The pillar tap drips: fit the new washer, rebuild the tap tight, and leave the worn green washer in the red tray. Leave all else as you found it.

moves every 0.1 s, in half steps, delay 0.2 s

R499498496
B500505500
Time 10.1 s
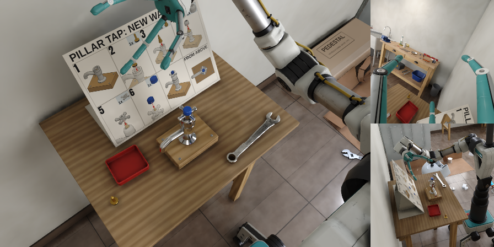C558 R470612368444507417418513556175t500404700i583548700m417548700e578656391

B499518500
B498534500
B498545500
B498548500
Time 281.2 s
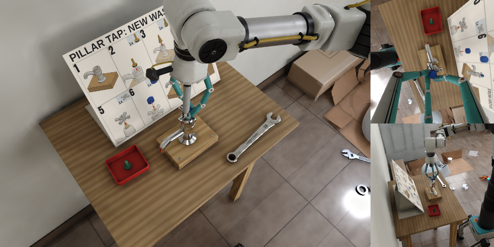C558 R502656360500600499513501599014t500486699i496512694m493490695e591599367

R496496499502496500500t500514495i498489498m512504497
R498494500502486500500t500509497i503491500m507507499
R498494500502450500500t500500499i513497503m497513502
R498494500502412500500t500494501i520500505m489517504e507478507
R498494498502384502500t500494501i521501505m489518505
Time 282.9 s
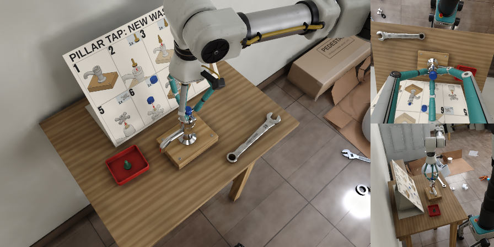C558 R501655360500600500409500460028t500480700i518510699m482510699e592590369

hold
hold
hold
Rt500503500i498499500m502499500
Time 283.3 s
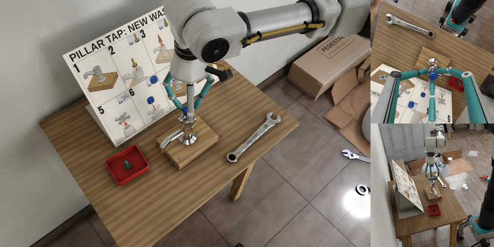C558 R501655360500600500416500446028t500480700i518510699m482510699e592590369

R499498496500504500500t500505500i496498500m504498500
R499498496500514500500t500505500i496498500
R499498496500520500500t500505500i496498500m503498500
R499498496500522500500t500505500i496498500m499500500
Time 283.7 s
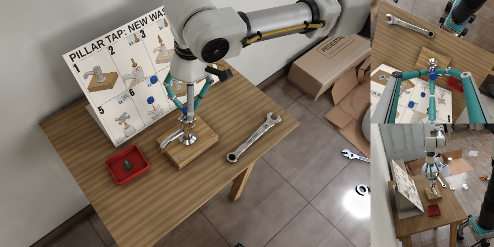C558 R501655360499600500415499448021t500485700i515509699m484509699e592590369

R499498496502522500500t500506500i500501500
R499498496502534500500t500505498i493496498m507496498
R499498496500548500500t500509496i487493495m513493496e502500500
R497498496500560500500t500511495i482490493m516491494
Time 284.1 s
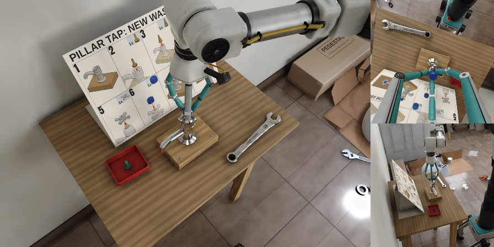C558 R501655360500600500409500460018t500488700i515508700m484509699e592590369

R499498496500566500500t500510496i485494494m513493495
R499496496500568500500i484496495m512492496
R499496496500570500500t500509497i483498495m510491496
R497496496500570500500i481499494m510488495
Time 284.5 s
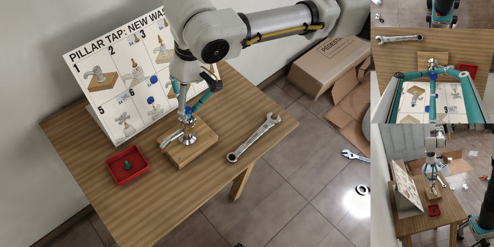C558 R501656360500600500400500493016t500489699i515504699m487510699e592591369

R498496498500568500500t500511496i479498493m512486494
R498496498500556500500t500512495i477498492m514485493
R498496498500542500500t500513495i475498492m514485493
R498496498500532500500i475500492
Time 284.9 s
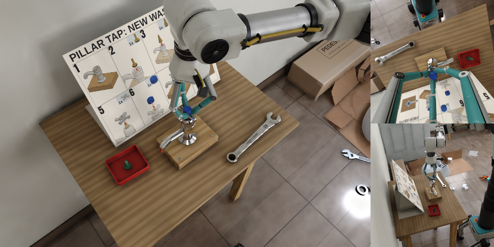C558 R502656360500600500404500529015t500489698i515503699m487508698e592593368

R500498498500496500500i475501492m515489494
Ri474502492
R498498498
hold
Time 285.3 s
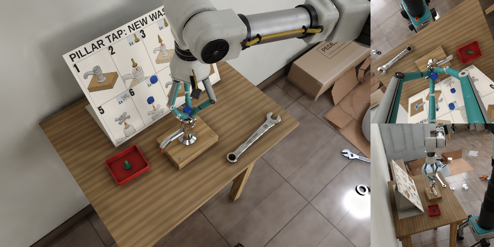C558 R502656360500600500406500535014t500491698i515503699m487507698e592593368

Rt501510497i474502492m516488493
R500498498500500500500
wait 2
Rt501509497m518489493
R498498498t501508497i479496493m516491494
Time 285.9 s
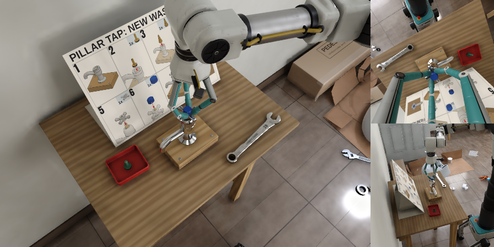C558 R502656359500600499405500533014t500491698i515504699m486506698e592593368

Rt500503499i490500497m507501498
R494496501502502500500t500499500i501499500m499506501
Rt500498500i501500500m498506501
Rt500498500i501501500m497506501
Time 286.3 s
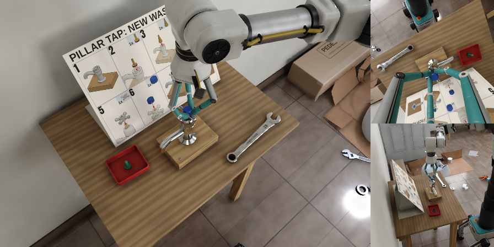C558 R502656359500600499406500533013t500491698i516505699m487501698e592593368

Rt500498500m498504500
R499496496500500500500t500497500i502504500m497503500
R499488496t500487500i507508500m492506500
R501480496500498500500t500481501i511510500m488508501
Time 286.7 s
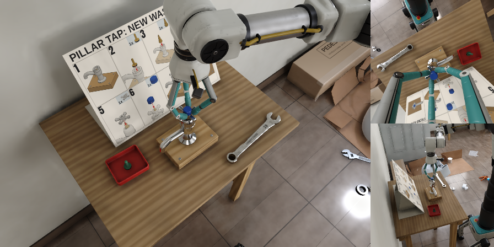C558 R502655360500600500406500534021t500487699i518505699m484508699e592593368

R506460499502498502500t500481501i513510500m485510501
R513440502507498505500t500484500i512509500m486509500
R535424512516498509500t500491500i507505500m492505500
R563420525525498516500m498502500
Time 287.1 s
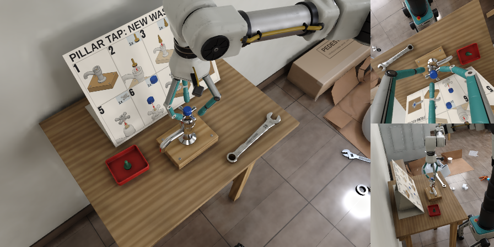C558 R502652360500600500406500533058t500465700i531517699m469517700e593591369

R590430537532500521500
R603446543534500522500
R603462543532500523500
R594474540530500519500
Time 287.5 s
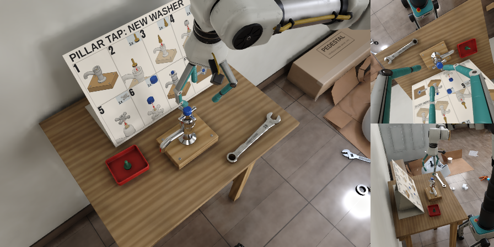C558 R511640365491599514406487532069t500459699i536520699m464521699e610586369

R579482533525500514500
R564488527518500511500
R546494520514500508500
R533496514
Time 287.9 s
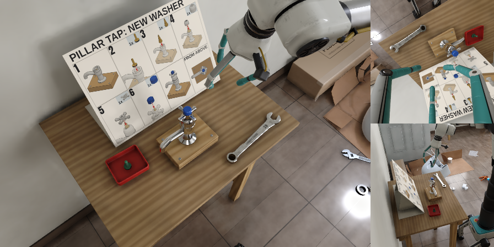C558 R525636373481594529408472528069t500459699i536520699m464521699e629585365

R519498507
hold
hold
R502498498
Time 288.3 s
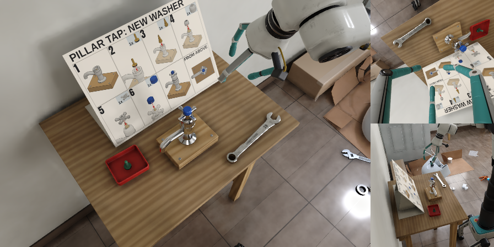C558 R531636376478592533409468527069t500459699i536520699m464521699e635585362

hold
hold
hold
hold
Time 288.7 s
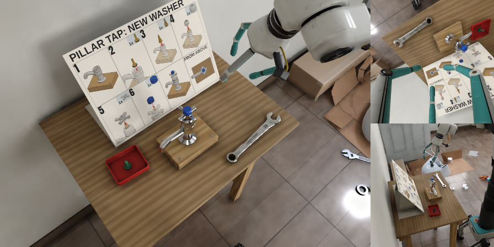C558 R531636376478592533409468527069t500459699i536520699m464521699e636585362

hold
hold
hold
hold
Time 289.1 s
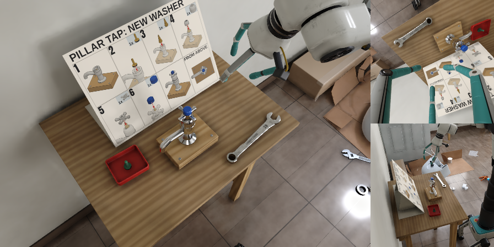C558 R531636376478592533409469527069t500459699i536520699m464521699e636585362

hold
hold
hold
hold
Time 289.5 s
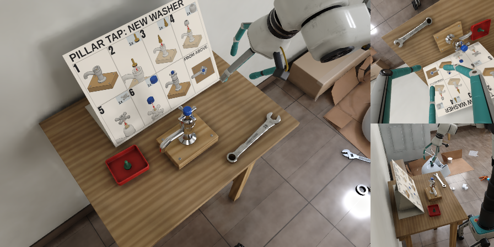C558 R531636376478592533409469527069t500459699i536520699m464521699e636585362

done
